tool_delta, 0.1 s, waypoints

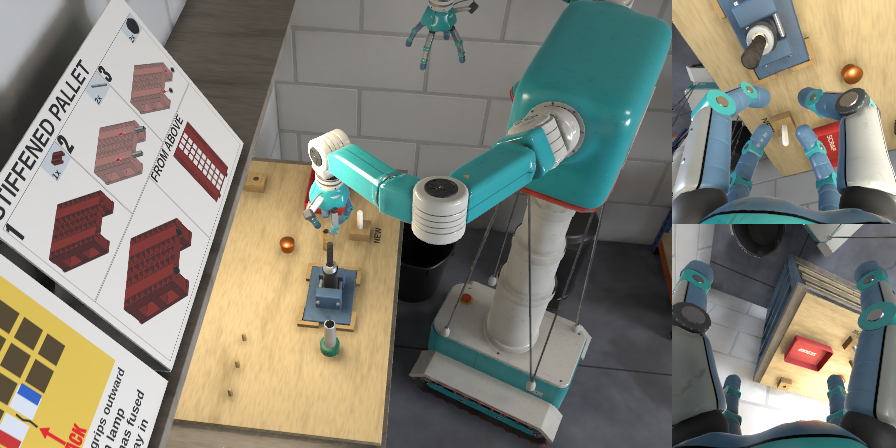R 247 1028 1507, 0 100 0, -49 0 -87, 126, tips 0 -73 123, 72 0 123, 0 72 123, -72 0 123. L -19 1155 1042, -2 100 1, -96 -2 -28, 35, tips 0 24 123, 24 0 123, 0 -24 123, -24 0 123. Base. Camera 1388, 0 74 67, 100 0 0

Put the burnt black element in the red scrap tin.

R500500501500500500500r500500500 L534508485500499496499i500500500m500500500r500500500 B501500500
